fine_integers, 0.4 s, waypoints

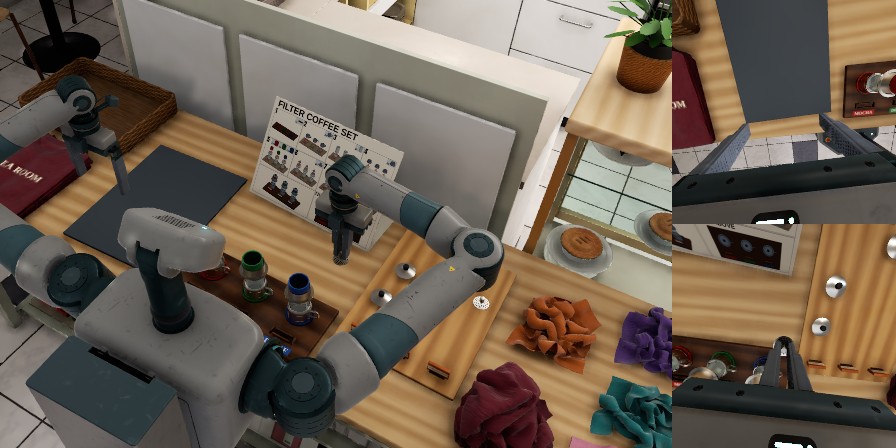R 559 -70 164, 0 0 -100, -6 -100 0, 12. L 423 543 236, 0 0 -100, 0 -100 0, 128. Base. Camera -389 -498 1381, 62 29 -73, 46 -89 3
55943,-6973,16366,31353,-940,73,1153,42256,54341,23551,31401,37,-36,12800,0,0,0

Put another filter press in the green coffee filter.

47642,6343,19418,31395,-290,-47,0,42256,54327,23548,31399,34,-33,12800,-5,11,4
